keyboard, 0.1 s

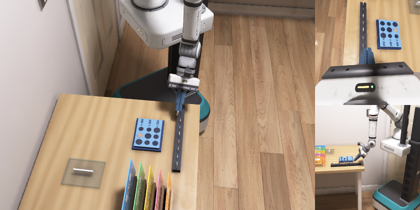R 83 1061 832, -17 75 -64, -98 -19 5, 1. Base. Camera 1123, 0 78 62, 100 0 0

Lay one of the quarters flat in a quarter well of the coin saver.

> a5 f1 s5 i2 q1 j3 x1
